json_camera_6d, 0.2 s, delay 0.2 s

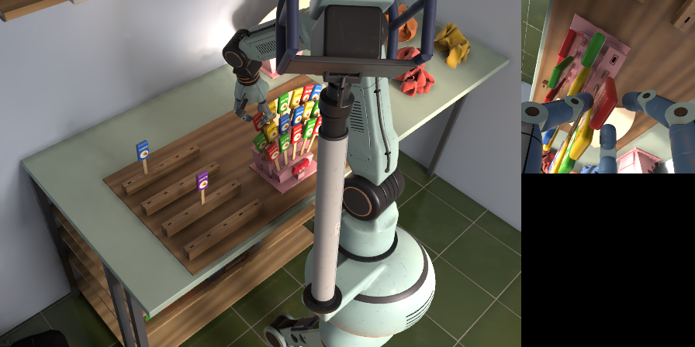R -8 -167 1527, 15 55 82, -67 -55 49, 34, tips 0 -25 147, 22 12 146, -21 12 147. Base. Camera 1242, 6 -68 -73
{"arm": {"position": [-0.008, -0.167, 1.527], "rotation": [-0.726, 0.626, -0.285, -0.670, -0.553, 0.495], "gripper": 0.034, "thumb": [0.000, -0.025, 0.147], "index": [0.022, 0.012, 0.146], "middle": [-0.021, 0.012, 0.147]}, "base": [0.000, 0.000, 0.000]}

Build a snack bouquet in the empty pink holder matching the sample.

{"arm": {"position": [-0.029, -0.177, 1.504], "rotation": [-0.726, 0.626, -0.285, -0.670, -0.553, 0.495], "gripper": 0.034, "thumb": [0.000, -0.025, 0.147], "index": [0.021, 0.012, 0.146], "middle": [-0.021, 0.012, 0.147]}, "base": [0.000, 0.000, 0.000]}
